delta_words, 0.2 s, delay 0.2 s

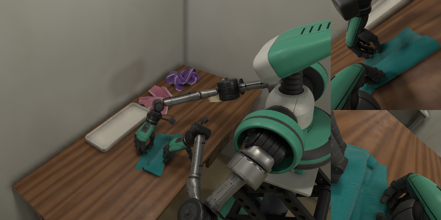R -118 915 853, 0 100 0, -67 0 -74, 16, tips 16 33 123, 21 65 124, 5 65 124, -12 64 122, -27 66 109. L 32 886 778, 5 100 -3, 89 -6 -44, 96, tips 15 12 123, 21 -106 124, 4 -106 125, -13 -107 122, -28 -103 103. Base. Camera 1708, -2 62 78, 100 4 0

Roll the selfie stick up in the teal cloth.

R left 2 down 6 away 3 tipaway 0 open 5t499496501i500501501m500501501r500499500l500499500 L left 1 down 3 tipaway 0t500501500i500501500m500499500r500501500l500499499 B500500500
